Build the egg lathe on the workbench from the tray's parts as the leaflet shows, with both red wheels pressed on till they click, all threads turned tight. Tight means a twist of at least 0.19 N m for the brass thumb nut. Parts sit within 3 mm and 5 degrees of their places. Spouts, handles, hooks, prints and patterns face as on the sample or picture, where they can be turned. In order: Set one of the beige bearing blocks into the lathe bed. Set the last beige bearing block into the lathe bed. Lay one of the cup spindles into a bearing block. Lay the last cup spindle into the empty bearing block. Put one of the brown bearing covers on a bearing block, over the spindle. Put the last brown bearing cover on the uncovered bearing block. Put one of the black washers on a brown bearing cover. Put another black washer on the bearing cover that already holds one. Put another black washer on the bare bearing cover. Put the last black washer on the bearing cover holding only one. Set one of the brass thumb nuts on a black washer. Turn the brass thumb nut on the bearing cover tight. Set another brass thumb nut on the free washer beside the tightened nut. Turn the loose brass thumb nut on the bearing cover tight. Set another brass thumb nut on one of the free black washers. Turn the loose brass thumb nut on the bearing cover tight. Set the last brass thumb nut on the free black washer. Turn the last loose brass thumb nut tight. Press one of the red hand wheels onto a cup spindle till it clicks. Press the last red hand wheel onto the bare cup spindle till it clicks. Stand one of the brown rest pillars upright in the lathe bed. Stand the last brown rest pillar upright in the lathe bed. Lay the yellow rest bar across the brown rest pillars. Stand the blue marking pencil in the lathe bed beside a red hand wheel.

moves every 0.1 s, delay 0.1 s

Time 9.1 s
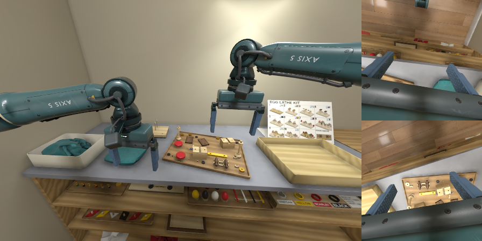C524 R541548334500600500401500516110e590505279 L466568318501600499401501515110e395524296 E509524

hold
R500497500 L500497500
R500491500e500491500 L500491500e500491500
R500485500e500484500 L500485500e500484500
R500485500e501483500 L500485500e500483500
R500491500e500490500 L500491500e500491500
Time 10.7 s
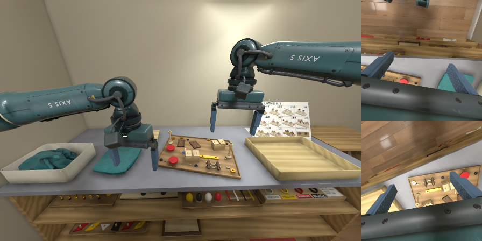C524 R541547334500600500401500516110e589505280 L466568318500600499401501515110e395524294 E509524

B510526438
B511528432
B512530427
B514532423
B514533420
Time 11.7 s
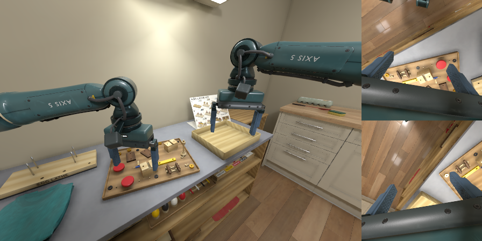C524 R541547334500600500401500516110e590505281 L466568318500600499401501515110e395524292 E509524

B513531423
R500500499 B512530427
B511527433
B510525439
B509523445
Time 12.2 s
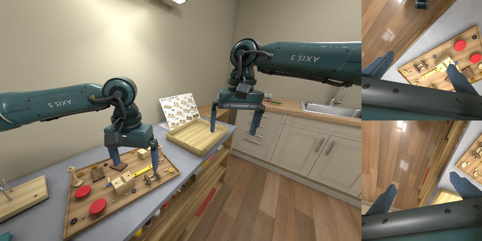C524 R541547334500600500401500516110e590505280 L466568318500600499401501515110e395524293 E509524

B508520453
B506516461
B505512470
B503509479
B502505487
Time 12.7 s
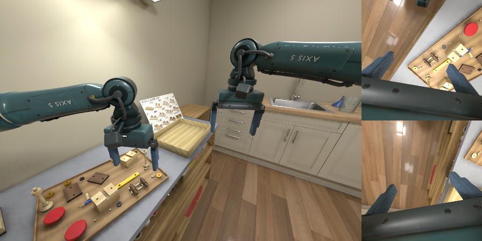C524 R541547334500600500401500516110e590505279 L466568318500600499401501515110e395524295 E509524

hold
hold
hold
hold
hold
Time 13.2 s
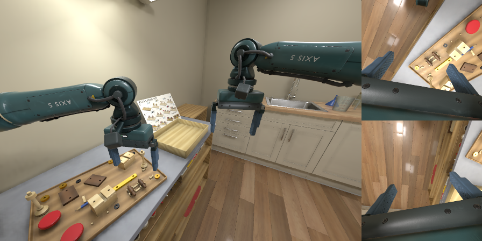C524 R541547334500600500401500516110e590505279 L466568318500600499401501515110e395524296 E509524

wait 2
E513503
E540509
E574517
E605523
E624528
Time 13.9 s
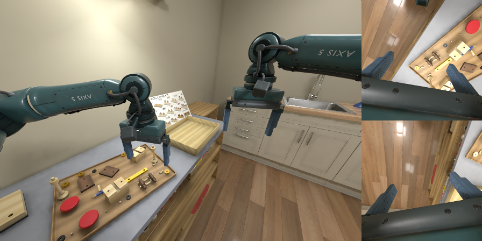C525 R555547328500600500404500529110e596504267 L478567321500600499404501528110e405524309 E516525

E629529
E617526
E590520
E554512
hold
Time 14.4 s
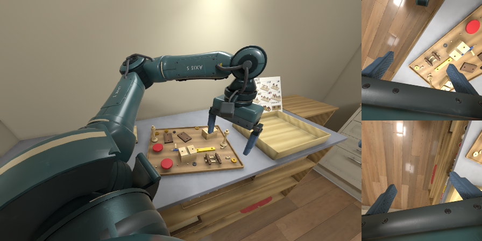C533 R604543277500600500439500579110e601501203 L538564316500600499439501579110e471520349 E552533

hold
hold
hold
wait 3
L500500498499499500500
L500501495497498500500
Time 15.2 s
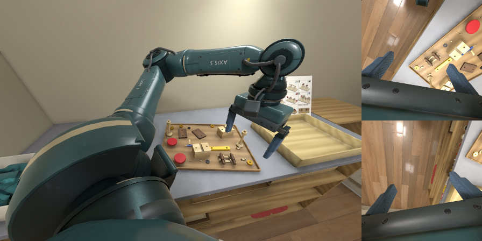C535 R608543268500600500446500584110e599501194 L546564313500600499446501584110e483520352 E557534

L501502490495496499500
L501503485492494499500e498500500
L501502479488491500500e497501501
L501501474485489500500e497501501
L501500469482486501500e496502501
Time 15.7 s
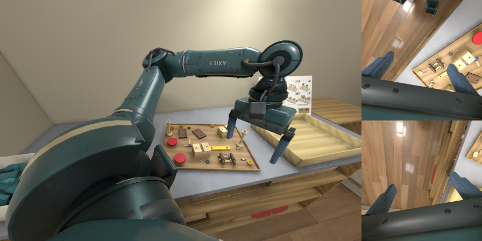C535 R608543267500600500446500584110e599501194 L546564306501599487438511578110e482520352 E557534

L501498465480483502500e496502501
L502494462477481504500e494503502
L503489459474478506500e495502501
L505485458472475509500e494504502
L507479459469472512500e494505502
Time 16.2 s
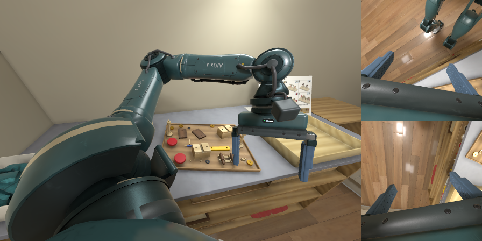C535 R608543268500600500446500584110e599501194 L547562287506587452416531545110e480521352 E557534

L510473462467470516500e493507503
L513468466465468520500e493505502
L518464473462467524500e491504502
L524462482460465527500e492504501
L530461492458464531500e492506502
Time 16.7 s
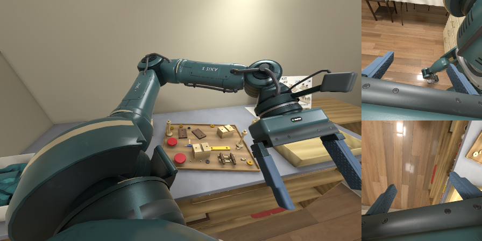C535 R608543268500600500446500584110e599501194 L553547268522550416403506478110e477523353 E557534

L534462504457465534500e493504501
L538466517455465536500e492503501
L542472531453464537500
L543479542452464537500
L541487553451463537500
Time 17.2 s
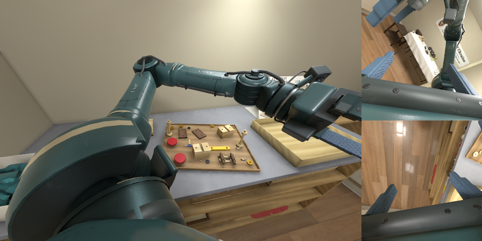C534 R608543268500600500446500584110e599501195 L572529273563508422454423455110e473525354 E557534

L536495561450463534500
L529504566449463532500
L521512569449462530500e495497499
L511518569450462527500e495494498
L501524566452461525500e495493498
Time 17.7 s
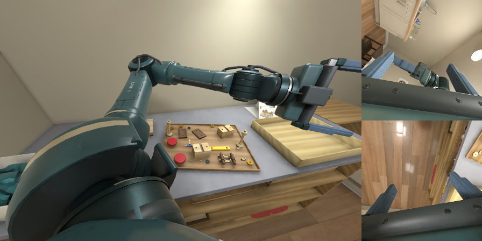C535 R608543268500600500446500584110e599501194 L589529306596510475519409537110e469523353 E557534

L490529560453460523500e495494498
L481532552456460521500e495494498
L473533544459460519500e495494498
L466533534463461518500e496494498
L461531526467462517500e496494498
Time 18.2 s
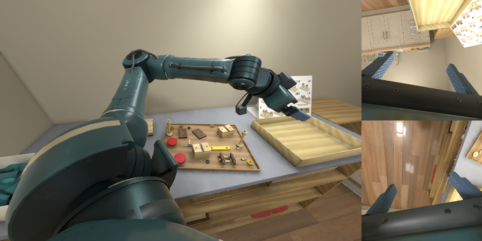C535 R608543267500600500446500584110e599501194 L583544335585549521491476597110e466520352 E557534

L458527518471464517500e496494498
L457524511474466516500e497495498
L457520505478468515500e497496498
L459515501481470515500e498496498
L461511498484474514500e498496498
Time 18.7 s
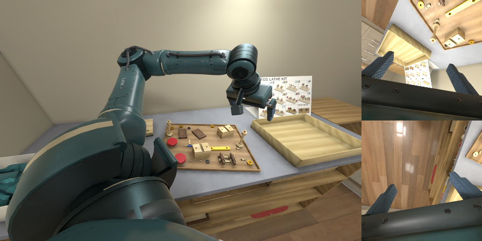C535 R608543268500600500446500584110e599501194 L560559344546583530433511573110e464518351 E557534

L465507496487477513500
L469505495490480512500
L473503495492483511500
L478501495494487509500
L482500496496490507500
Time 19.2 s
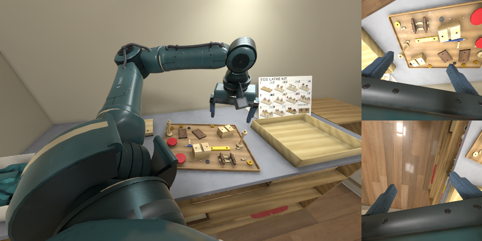C535 R608543268500600500446500584110e599501194 L542562342514597522407505537110e463517351 E557534

L487499497497493505500
L493500498498495503500
L498500499
hold
L500500500
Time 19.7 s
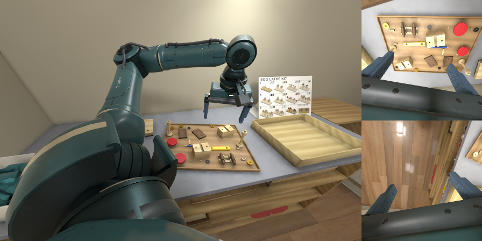C535 R608543268500600500446500584110e599501194 L536562340504598518403499525110e462517350 E557534

hold
L500501501
L497509503500501500500
L495519506500503501500
L493526508498512503500
L492529508497522505470
L491530508497529505500e488513501
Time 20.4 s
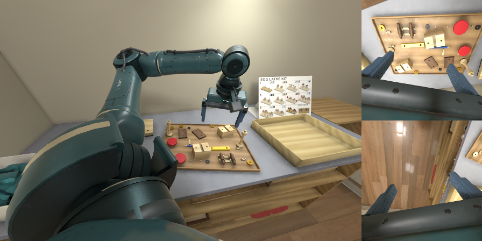C535 R608543268500600500446500584110e599501194 L534569342503599517406498533110e460521352 E557534

L491530508496532505500e488514501
L491531508496534506500e490516502
L491532508495535505500e492515501
L491531508495535504500
L491531509495535504500
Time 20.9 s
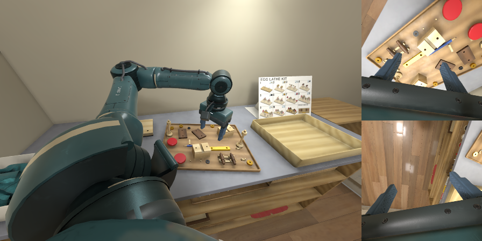C535 R608543268500600500446500584110e599501194 L529585346501600507440495580080e454529352 E557534

L491530509496530503500
L492530509497524501500
L493528508498515500500
L493524507
L496514504
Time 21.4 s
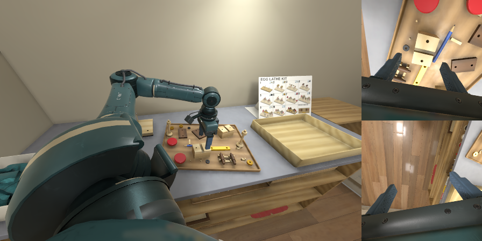C535 R608543268500600500446500584110e599501194 L525601351499600499484501599080e451535352 E557534

L498505502
hold
hold
L500506499
L500513499
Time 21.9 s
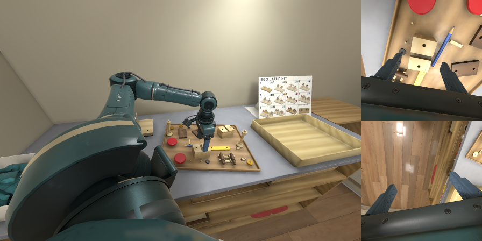C535 R608543268500600500446500584110e599501194 L523605352499600499485501599080e450536352 E557534

L500518499500500501500
L500519500
L500517500
L500513500
L500509500
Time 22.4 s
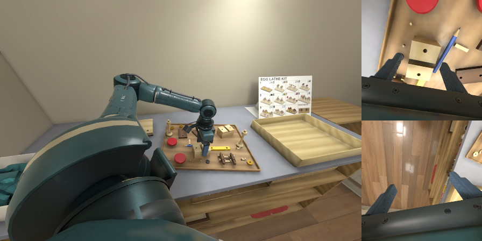C535 R608543268500600500446500584110e599501194 L523613351498600499485500599080e452537353 E557534

L500505500
hold
hold
L500500500500500500460
L500500500500500500460
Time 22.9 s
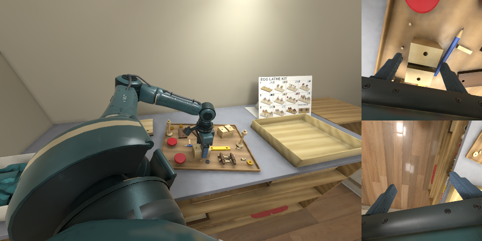C535 R608543268500600500446500584110e599501195 L523616351498600499485501599080e453538353 E557534

L500500500500500500460
L500500500500500500460
L500500500500500500460
L500500500500500500460
L500500500500500500490
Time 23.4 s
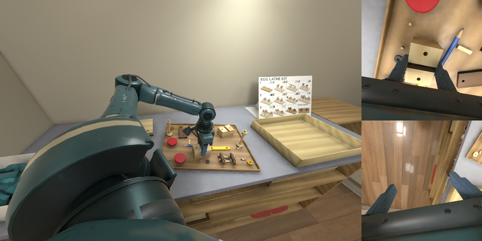C535 R608543268500600500446500584110e599501195 L523616351498600499485501599052e453538353 E557534

L500500500500500500490
L500499500500500500490
L500496500
L500491500
L500485500
L500480500
L500478500
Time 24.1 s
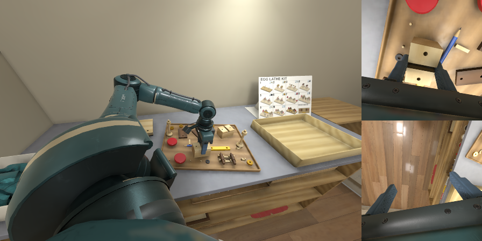C535 R608543268500600500446500584110e599501194 L523613351498600499485500599052e452538353 E557534

L500482500
L500490500
L500497500
hold
hold
L500489500
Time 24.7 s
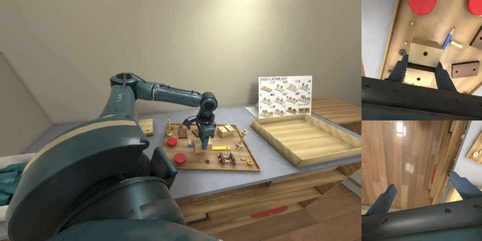C535 R608543268500600500446500584110e599501194 L523605351498600499485501599052e451537352 E557534

L497477501
L482472506
L466476512
L453481517
L447485520500499500500
